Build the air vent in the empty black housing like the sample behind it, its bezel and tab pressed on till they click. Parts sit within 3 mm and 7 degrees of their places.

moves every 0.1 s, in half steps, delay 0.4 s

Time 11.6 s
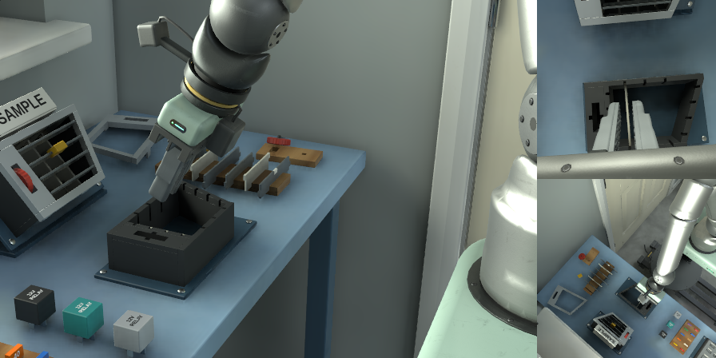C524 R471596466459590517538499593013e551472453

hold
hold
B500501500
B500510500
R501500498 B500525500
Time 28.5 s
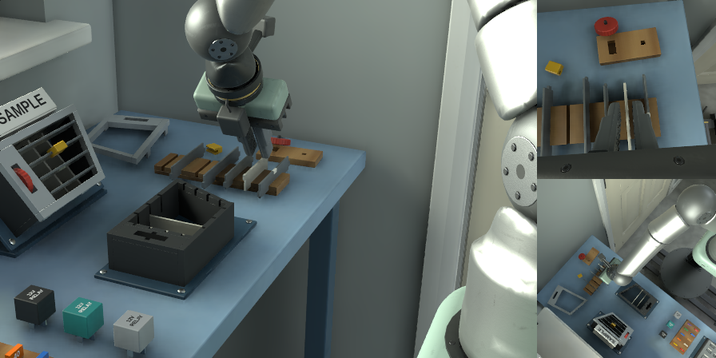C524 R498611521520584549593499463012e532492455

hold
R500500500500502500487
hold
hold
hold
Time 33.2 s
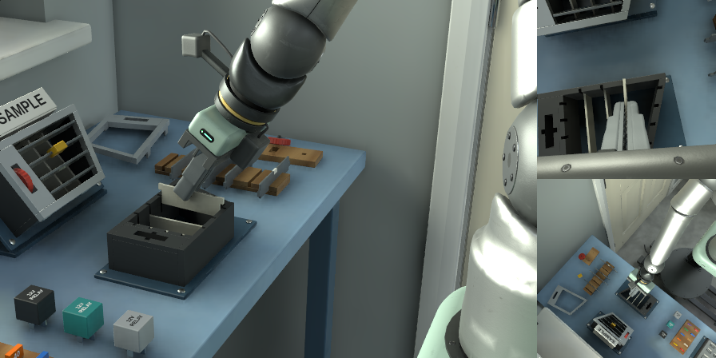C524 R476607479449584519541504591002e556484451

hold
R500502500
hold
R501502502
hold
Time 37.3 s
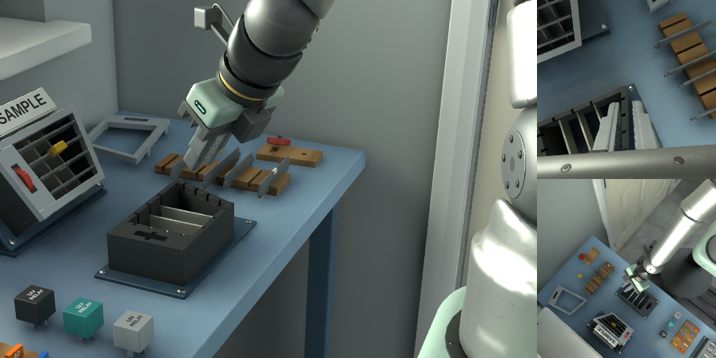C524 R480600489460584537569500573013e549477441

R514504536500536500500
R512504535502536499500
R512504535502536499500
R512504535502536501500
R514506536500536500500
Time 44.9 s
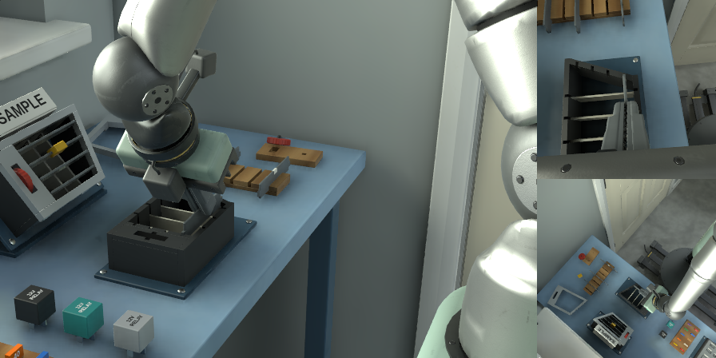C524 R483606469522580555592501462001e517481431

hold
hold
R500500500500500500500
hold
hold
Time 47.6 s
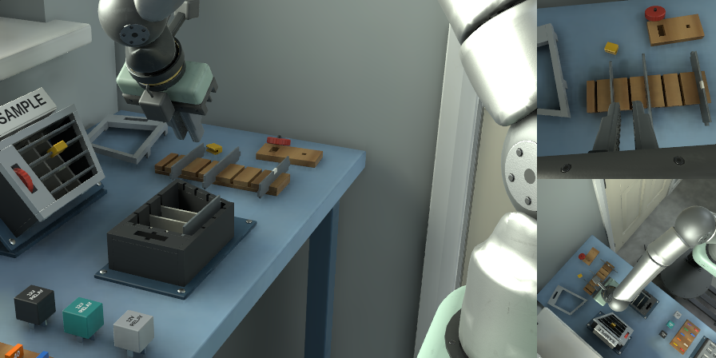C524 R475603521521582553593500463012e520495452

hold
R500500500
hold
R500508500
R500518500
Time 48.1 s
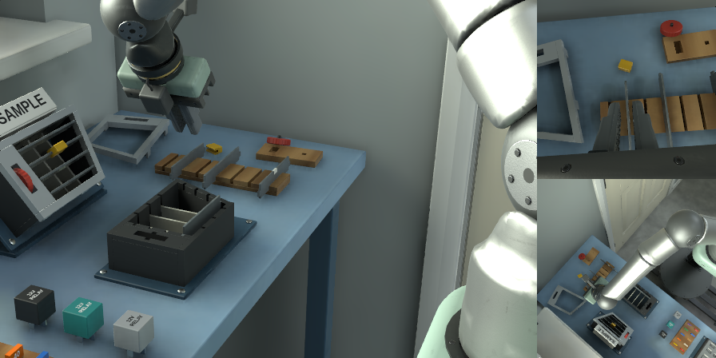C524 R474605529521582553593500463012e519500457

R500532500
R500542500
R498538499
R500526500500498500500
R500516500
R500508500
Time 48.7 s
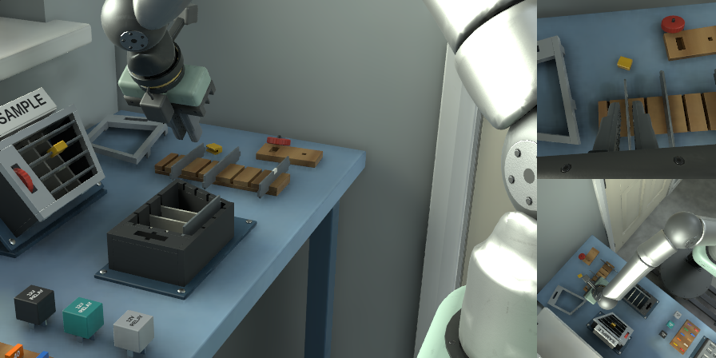C524 R474610529521582553593500463012e517504458

R500502500
R500500500500500500487
R500500500
hold
hold
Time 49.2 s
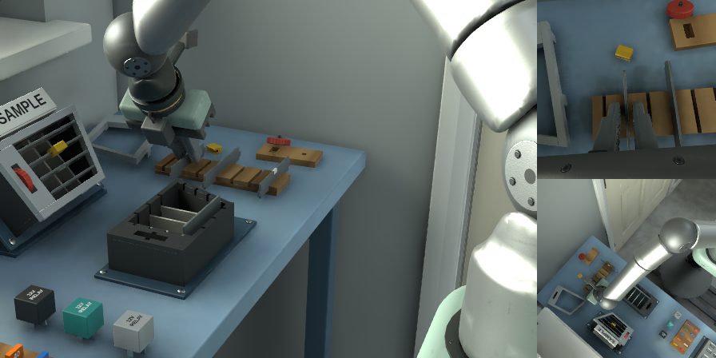C524 R474615529521582553593500464012e516506459

R500484500
R500462500
R500438494
R501426482
R504440451
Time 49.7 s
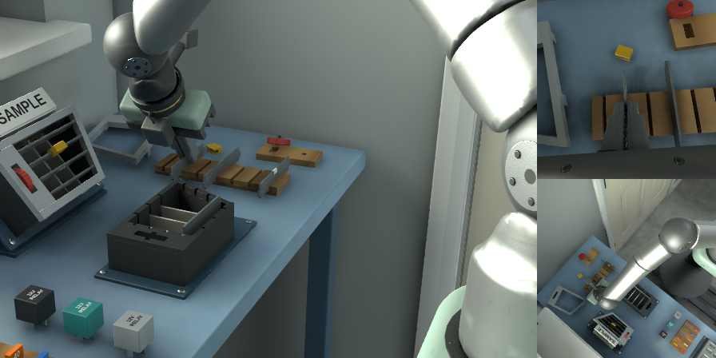C524 R474614530521582553593500464002e516505459

R507462423500502500500
R507482408e509456457
R508496404
R509502402
R507500402
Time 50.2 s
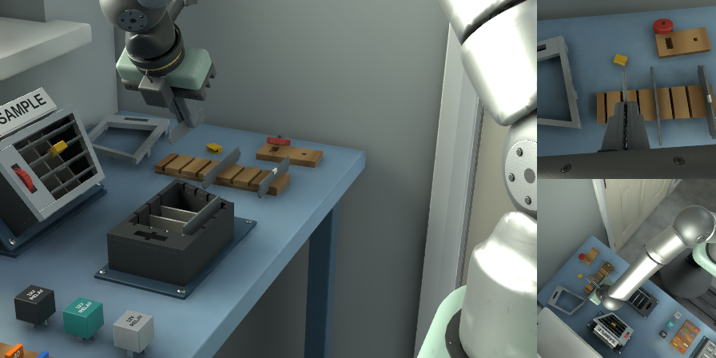C524 R474598519520582553593500463002e521492450

R507500402500502500500
R507502402
R507502406
R506506416
R503514440e493498489
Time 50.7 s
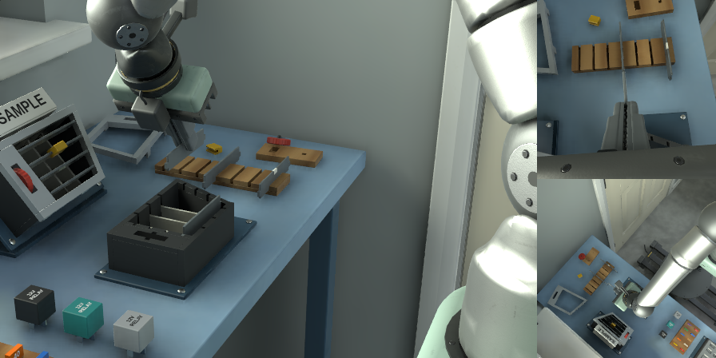C524 R476598492521582553593501463002e521483437

R502518467
R503514489
hold
hold
hold
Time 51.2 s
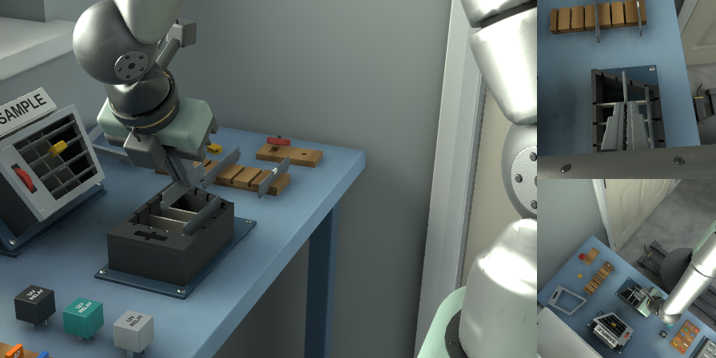C524 R478601473521582553593501462002e519480431

R498502499
R498506499501502502500
R499510502
R502512501503500505500
R500510500
R501508498
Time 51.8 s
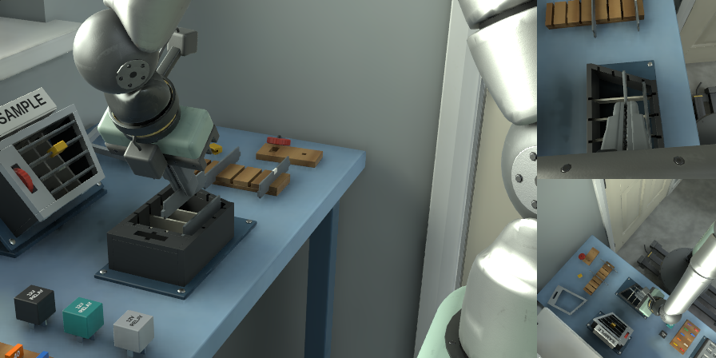C524 R478601472521582553593501462002e519480431

R502508499
R504506499
R505504497
R502504499
R500504500
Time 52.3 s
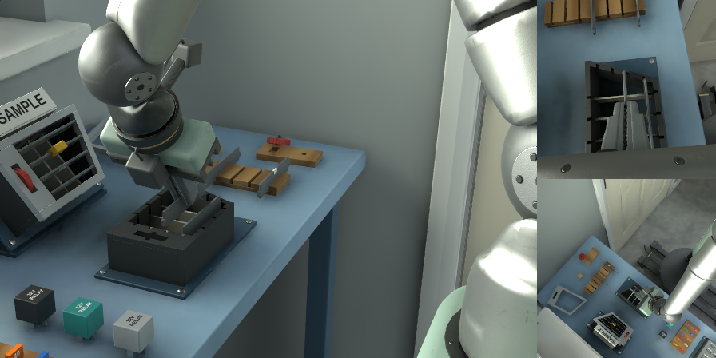C524 R478604472519582554592504462002e517481432

R500502500
hold
R501502498
R502500499
hold
R502500499
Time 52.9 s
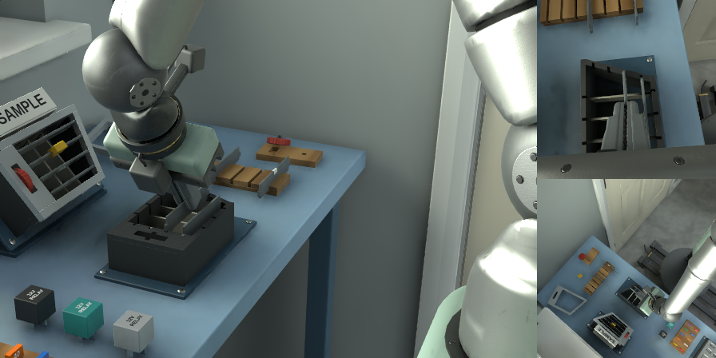C524 R479605472519582554592504462002e517482432

hold
hold
R500502500499500496500
R499502502498500493500
R499504502502500492500
R498504499504500495500
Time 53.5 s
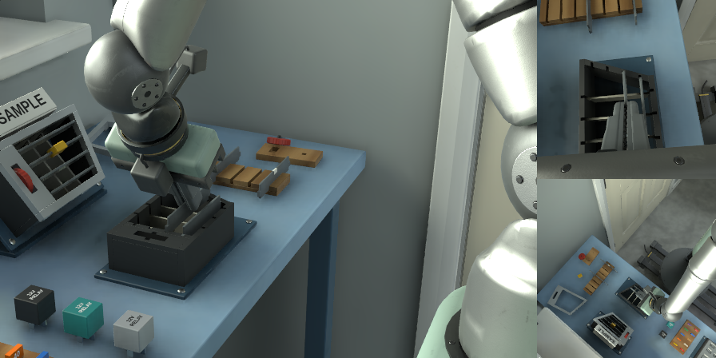C524 R479605472519582554592504462002e517482432

R499502498503500497500
R499502498500500500500
R498506499495500503500
R500508500493500504500
R500504500
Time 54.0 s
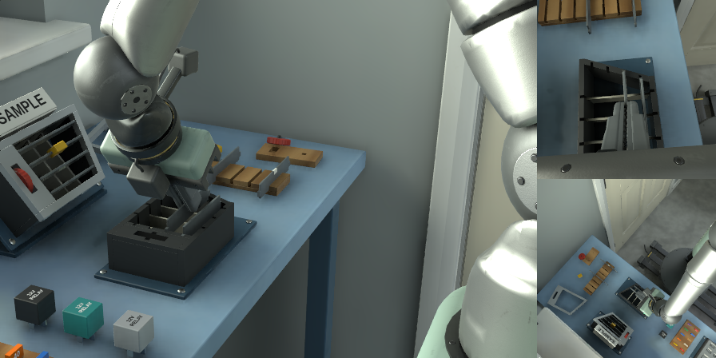C524 R479606472523580555592500462002e514483433

hold
hold
R500500500500500500511
hold
hold
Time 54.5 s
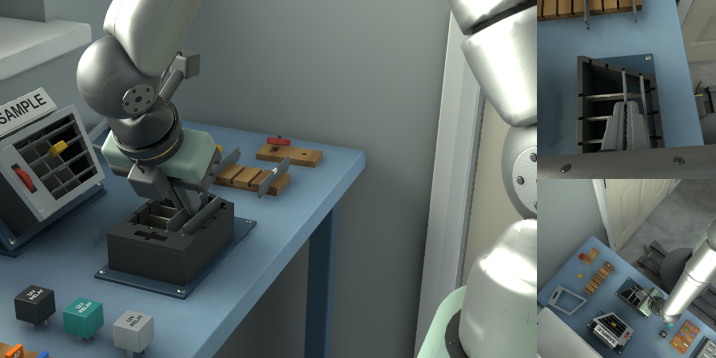C524 R479607472522582553592500462002e515483433

hold
R500496500
R500482500
R503466505
R513456525
R527462550498500499500
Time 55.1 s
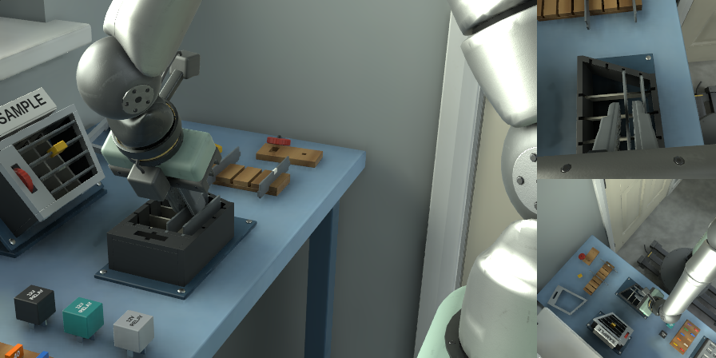C524 R479607472522582553592500462013e515483433

R537486570
R545506580
R548514583e523510536
R547516585e522514538
R545516587e520516537
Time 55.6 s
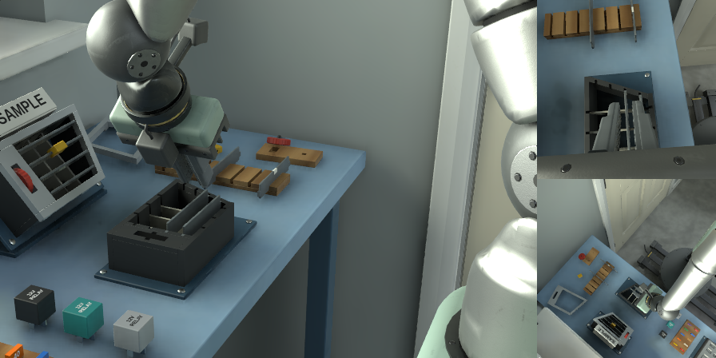C524 R483598479522582552592500462013e523479432

R544514582502498501500e521516535
R545514578
R539512570
R526508552500500500500
R518504530
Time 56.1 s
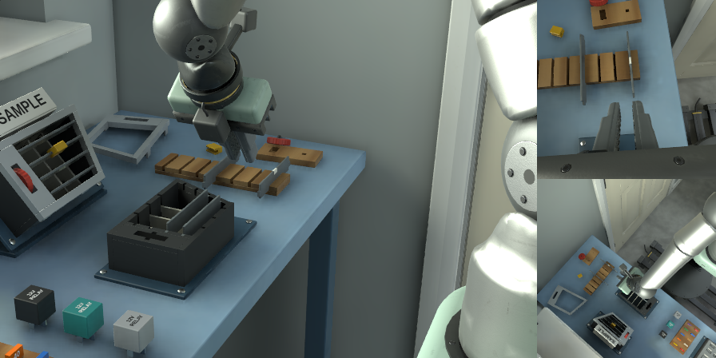C524 R494602501522582552592500462013e528482440

R509502513
hold
hold
R498510499
R500522500
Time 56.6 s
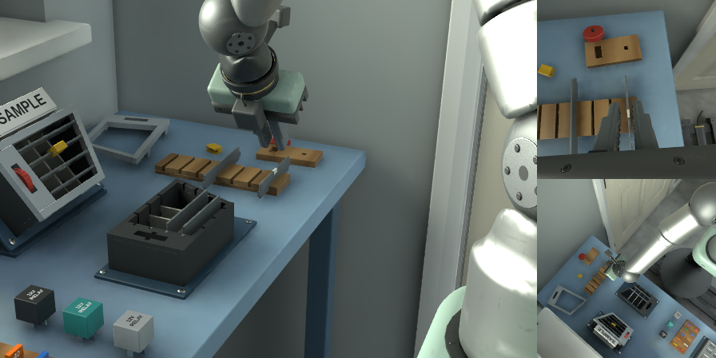C524 R504605517521582553593500463013e532485448

R500534500500498500500
R500540500
R500536500
R500524500
R500512500
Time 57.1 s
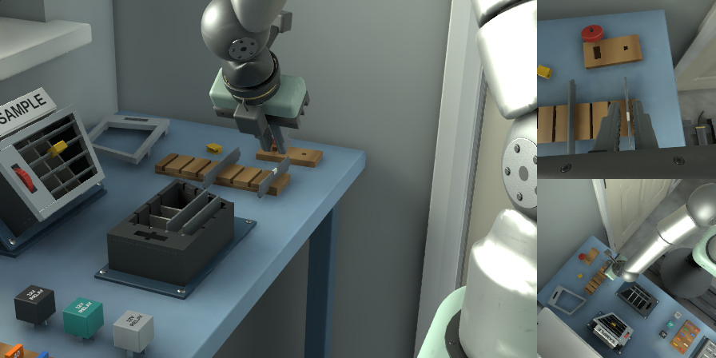C524 R504607518521582553593500463013e531487449

R498506499
hold
hold
R500500500500500500487
hold
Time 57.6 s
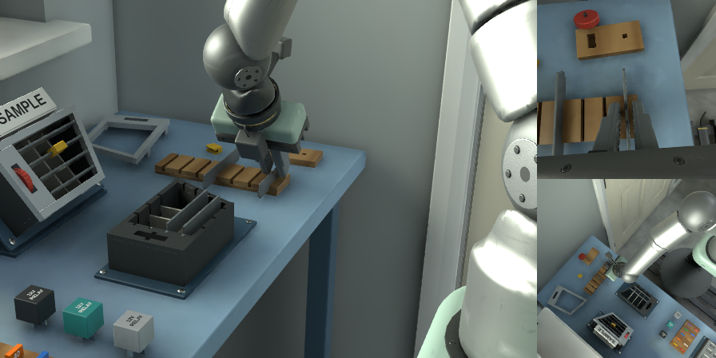C524 R504615518521582553593500463013e528491452

hold
hold
hold
hold
R500480500
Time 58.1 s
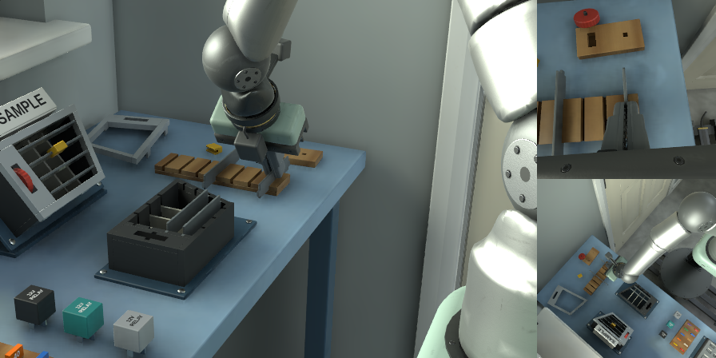C524 R504615517521582553593500463001e528491452

R501458498
R495434490
R485420479
R466438452
R449470428e490478466
R437492416e478490475
R438498414
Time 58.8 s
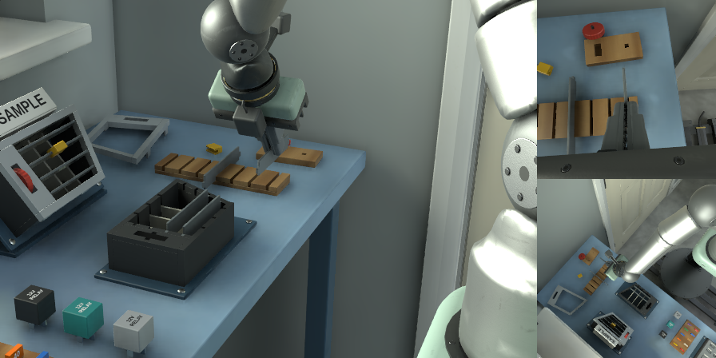C524 R503604516521582553593500463001e531486448

R439500413500502500500
R441500413
R441502418
R443506424
R460514444
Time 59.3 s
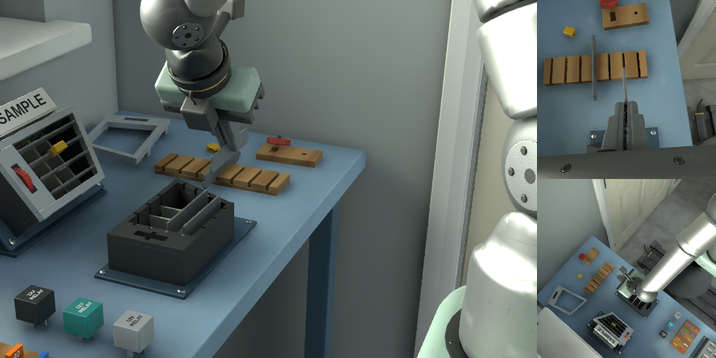C524 R486598493521582553593500463001e526480436

R478518468
R491514487
hold
hold
hold
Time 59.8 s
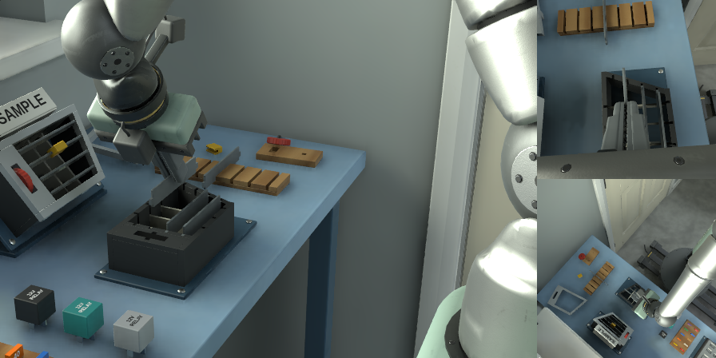C524 R474600476521582553593500463001e518481432

R500502500
R501506502501502502500
R501510502503502505500
R500512500
R500512500501500504500
R500510500
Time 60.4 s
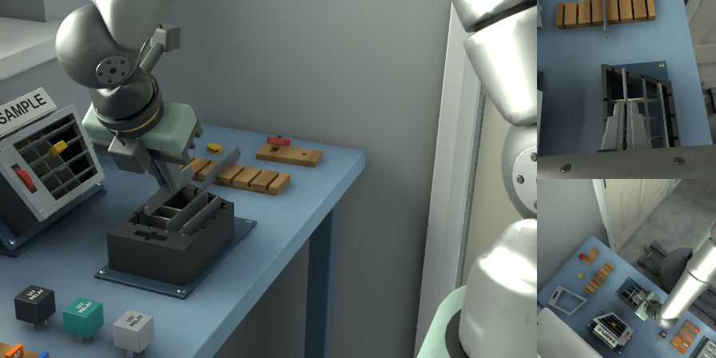C524 R474601475521582553592501462001e516482432

R502508501
R502506499
R505504497
R503504497
R501504498
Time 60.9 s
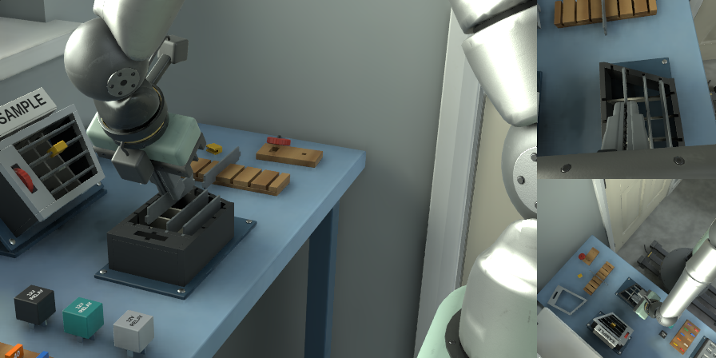C524 R474604475519582554592504462001e515483433

hold
R502502501
R502502499
hold
R502502499
hold
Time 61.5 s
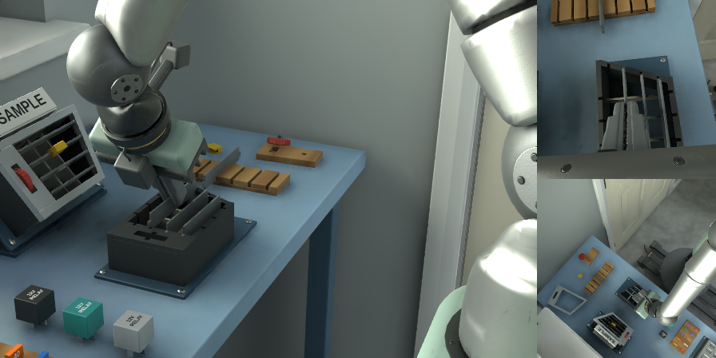C524 R474605475519582554592504462001e515483433

hold
hold
R504500501499500496500
R501502502500500494500
R501502502502500492500
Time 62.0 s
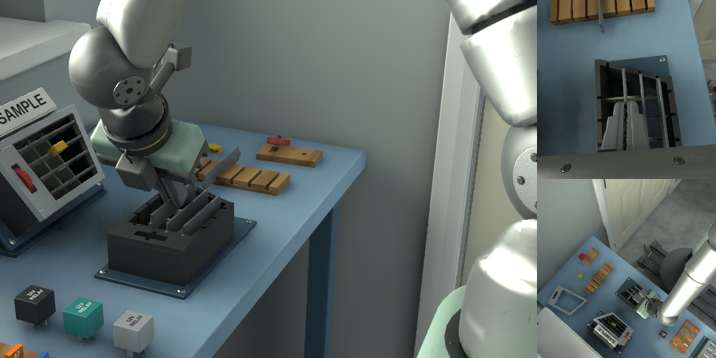C524 R475606474518582554592504462001e515483433

R499502502504500493500e491510508
R499502498
R499502498
R499504498498500501500
R500508500493500502500
hold
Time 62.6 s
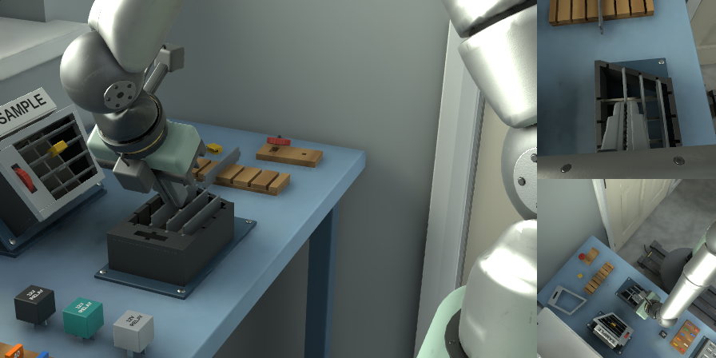C524 R475606475522580555593500462001e513485434

R500502500
hold
hold
R500500500500500500511
hold
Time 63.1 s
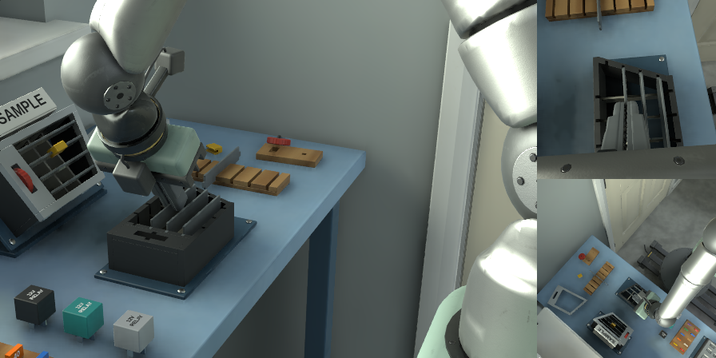C524 R475607475522582553593500462001e514485435

hold
hold
R500494500
R500480500
R502466509
R505456531
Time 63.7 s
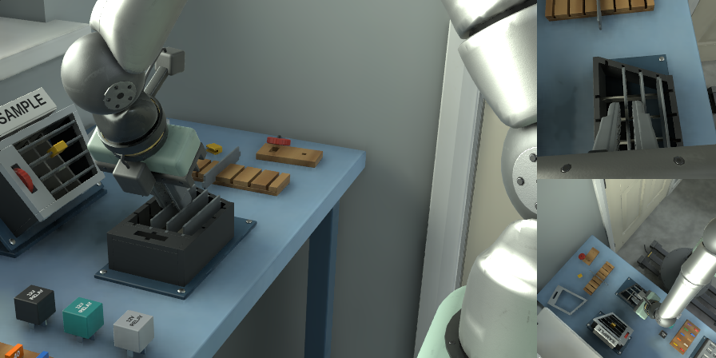C524 R475607475522582553593500462012e514485435

R513462554
R519486577
R519508589
R520516594
R522514594
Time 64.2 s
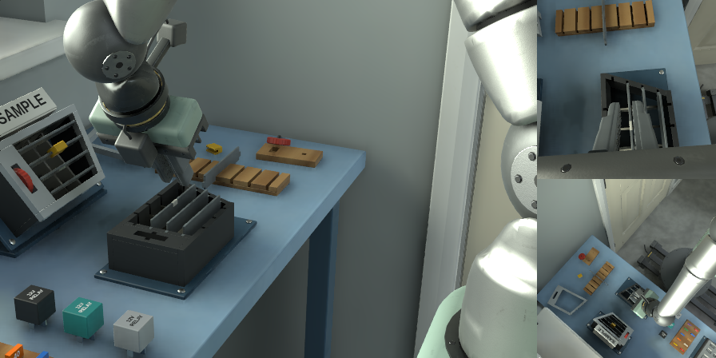C524 R476599481522582553593500462012e519481434

R522512594e515526546
R521514590500498500500
R520514587
R517510576
R513506554
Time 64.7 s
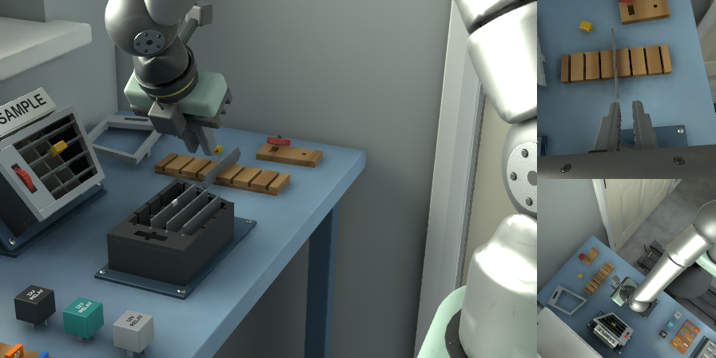C524 R481601504522582553592500462012e521486442

R507504531
R502502513
hold
hold
hold
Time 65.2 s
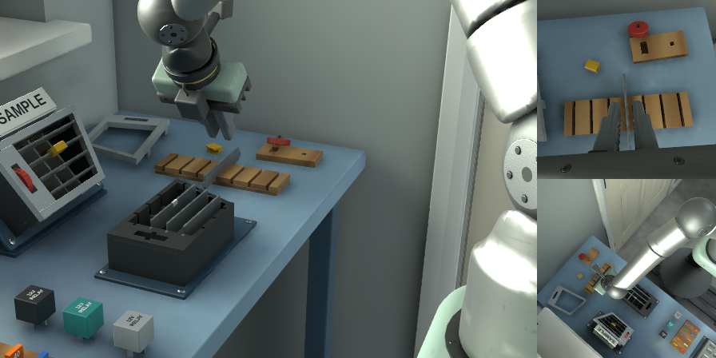C524 R486604524522582553593500463012e525493453

R500510500
R500522500
R500536500
R501540498499498502500
R501536498
R500524500500500500500
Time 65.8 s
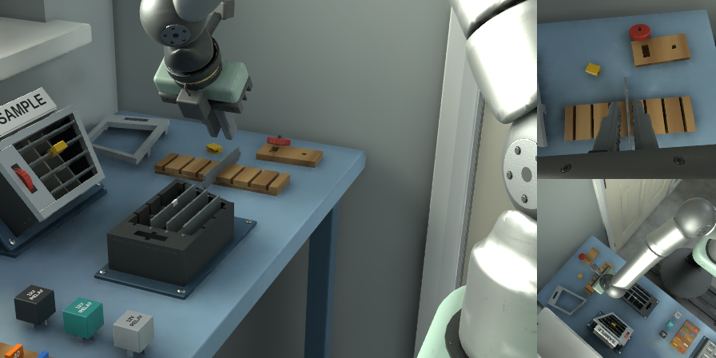C524 R486606525521582553593500463012e524495454

R498514499
hold
R500500500
R500500500500500500487
hold
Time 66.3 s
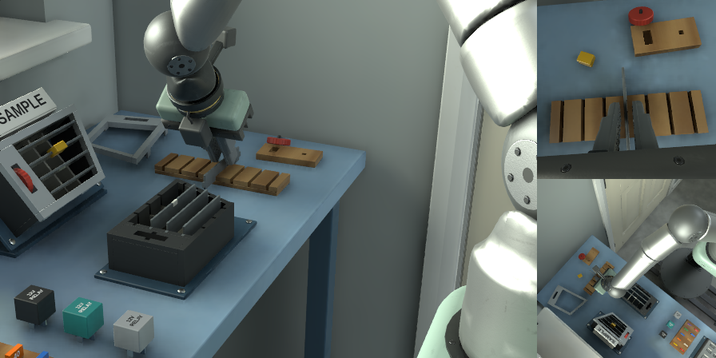C524 R486614525521582553593500463012e521498456

hold
hold
hold
hold
R500482500
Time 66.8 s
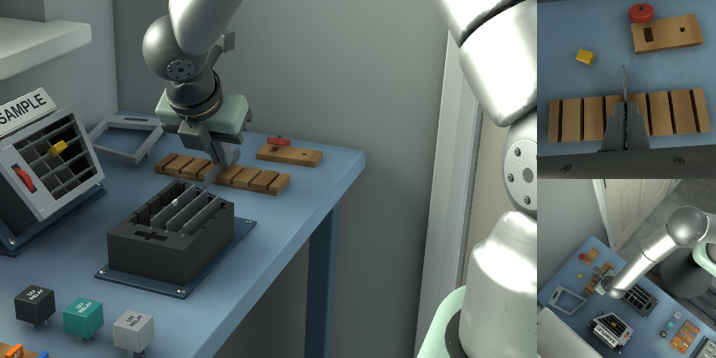C524 R486615525521582553593500463002e521499456

R500460500
R497436491
R492424479
R484440449e515460463
R473466423
R467486409
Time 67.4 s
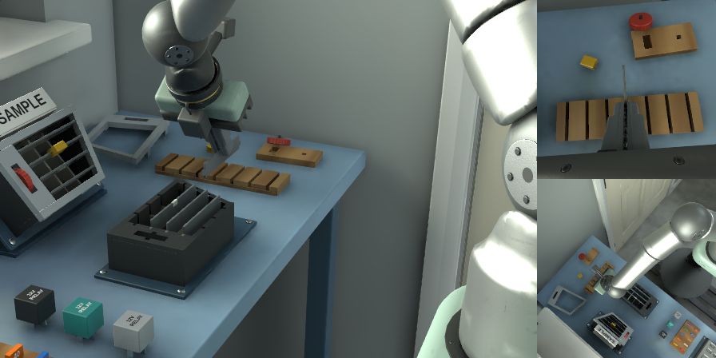C524 R486609524521582553593500463001e522496455

R466496404
R466500404500502500500
R464502404
R466504406
R471504416498502499500
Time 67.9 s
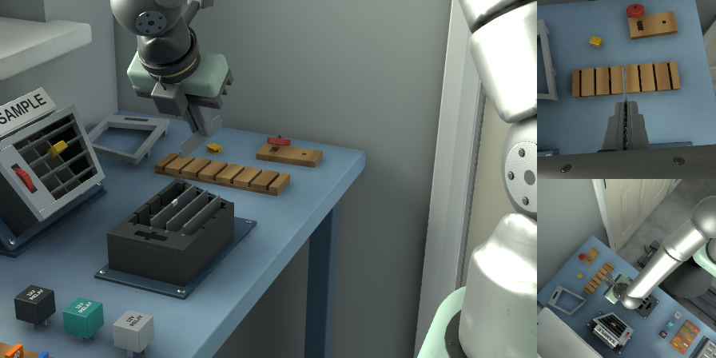C524 R479597506521582553593500463001e524486444

R481512440e481504492
R488520465
R495514488
hold
R500500500
